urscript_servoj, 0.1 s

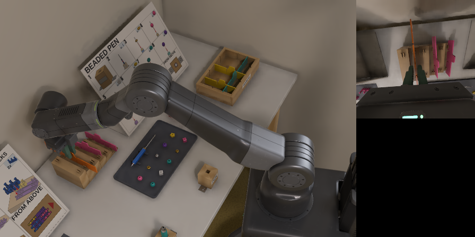R joints -3 64 47 0 69 22, 748 -34 865, 0 0 -100, -33 -94 0, 11. Torso joints 446. Base. Camera 143 755 2069, 18 -62 -76, -98 -21 -6
servoj([-0.0470, 1.1098, 0.8177, -0.0038, 1.2100, 0.3825])
rq_move(230)
set_torso([0.446])
set_base([0.000, 0.000, 0.0000])

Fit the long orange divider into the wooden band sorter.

rq_move(255)
